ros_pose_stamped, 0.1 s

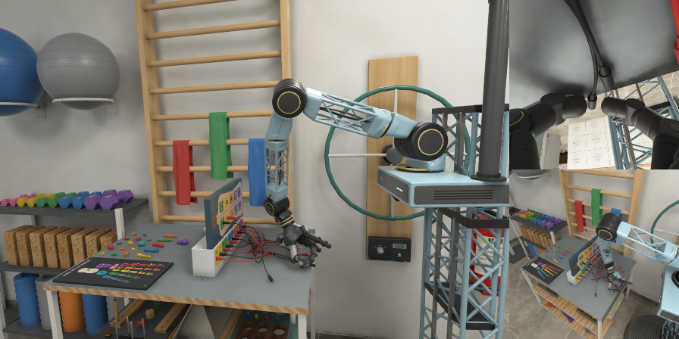R 454 -46 811, -48 23 -85, -57 -81 11, 15, tips 0 -20 158, 30 124 157, 0 18 160, -30 125 157. Camera 542 1211 1394, 10 -98 -15, -99 -10 -4
pose: {position: {x: 0.4535, y: -0.0462, z: 0.8111}, orientation: {x: -0.911, y: 0.305, z: 0.274, w: 0.032}}
gripper: {position: 0.0153}
thumb: {thumb_x: 0.0000, thumb_y: -0.0204, thumb_z: 0.1578}
index: {index_x: 0.0303, index_y: 0.1244, index_z: 0.1570}
middle: {middle_x: 0.0000, middle_y: 0.0183, middle_z: 0.1598}
ring: {ring_x: -0.0303, ring_y: 0.1247, ring_z: 0.1569}

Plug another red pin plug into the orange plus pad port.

pose: {position: {x: 0.4532, y: -0.0458, z: 0.8076}, orientation: {x: -0.912, y: 0.306, z: 0.272, w: 0.032}}
thumb: {thumb_x: 0.0000, thumb_y: -0.0208, thumb_z: 0.1585}
index: {index_x: 0.0303, index_y: 0.1240, index_z: 0.1575}
middle: {middle_x: 0.0000, middle_y: 0.0181, middle_z: 0.1599}
ring: {ring_x: -0.0303, ring_y: 0.1255, ring_z: 0.1567}
